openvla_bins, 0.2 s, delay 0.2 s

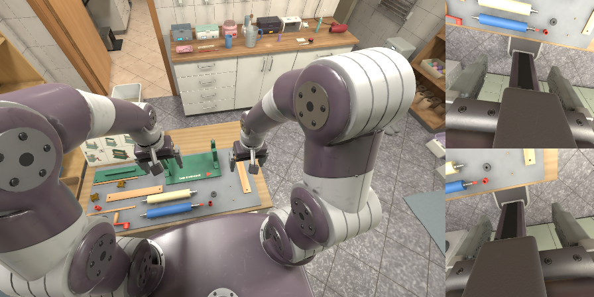R 83 57 662, 0 56 83, 98 -15 10, 94. L -188 55 600, 0 56 83, 98 -15 10, 94. Base. Camera 1811, 0 -56 -83

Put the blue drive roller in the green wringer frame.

130 127 130 128 128 128 255 130 127 129 128 128 128 255 128 128 128
